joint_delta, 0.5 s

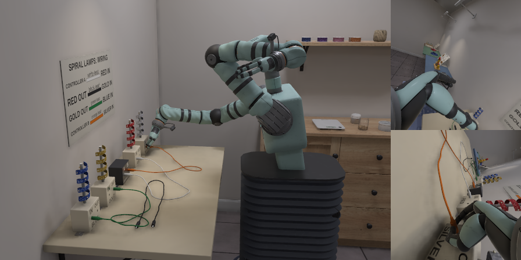R joints 59 38 -26 68 99 -76 -59, 667 -182 36, 47 -1 -88, 0 100 -1, 1, tips 16 29 91, 15 48 92, 5 37 53. L joints 142 17 34 143 -25 -164 55, 218 382 506, 95 -5 -30, -4 -100 4, 81, tips 13 10 103, 18 -89 104, 3 -89 105. Torso joints 186. Base. Camera 226 1574 659, 11 -95 -28, -99 -11 0

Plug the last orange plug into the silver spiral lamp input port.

R517489502458502500478499t501518489i504482487m500500500 L497497500501500501502500t500500500m500500500
